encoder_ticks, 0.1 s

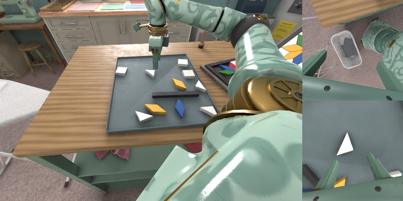R joints 104 78 -85 99 -131 124 -51, 450 -467 1003, -1 -1 -100, 49 -87 0, 62. L joints 136 27 -91 107 164 -116 -135, 385 76 1161, 1 -1 -100, -97 -26 -1, 110. Torso joints 277. Base. Head -50 48. Camera 142 -61 1310, 43 -51 -74, -77 -64 0
3233,2934,1083,3172,557,3456,1465,62,3595,2354,1017,3269,3911,725,516,110,277,0,0,2048,1479,2594

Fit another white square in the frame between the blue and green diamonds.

3223,2832,1089,3102,560,3443,1488,62,3594,2355,1017,3268,3911,726,516,110,277,0,0,2048,1479,2594
